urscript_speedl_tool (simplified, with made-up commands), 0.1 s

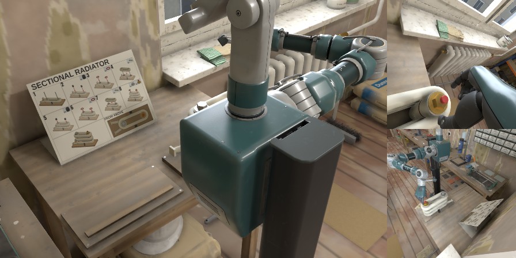R 174 701 1273, -1 100 1, 9 -1 100, 40, tips 15 9 124, 15 84 125, 6 43 74, -10 40 66, -21 40 59. Base. Camera 941, -1 59 81, 100 1 0

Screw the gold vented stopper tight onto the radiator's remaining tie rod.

speedl(in_tool([-0.070, -0.082, -0.123, 0.02, 0.56, 0.01]), a=5)
rq_move(149)
set_thumb([0.000, 0.000, 0.000])
set_index([0.000, 0.000, 0.000])
set_middle([0.000, 0.000, 0.000])
set_ring([0.000, 0.000, 0.000])
set_little([0.000, 0.000, 0.000])
set_base([0.000, 0.000, 0.00])
